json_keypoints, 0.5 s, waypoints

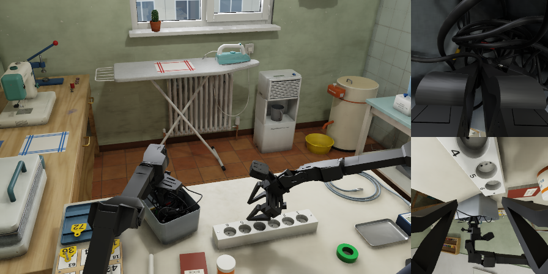R 396 -34 113, 35 57 -74, -89 46 -7, 66. L 570 201 57, 2 -1 -100, -73 -68 -1, 0. Camera -299 346 789, 83 -28 -48, -32 -95 1
{"right": {"points": [353.4, -102.5, 202.1, 433.7, -53.4, 116.2, 357.5, -14.1, 110.4]}, "left": {"points": [567.8, 201.6, 177.3, 562.9, 193.7, 57.3, 577.5, 207.4, 57.4]}}

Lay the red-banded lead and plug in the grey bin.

{"right": {"points": [353.5, -102.3, 202.0, 433.7, -53.2, 116.0, 357.5, -14.0, 110.2]}, "left": {"points": [568.1, 202.2, 177.3, 556.1, 187.5, 57.2, 584.8, 214.5, 57.5]}}
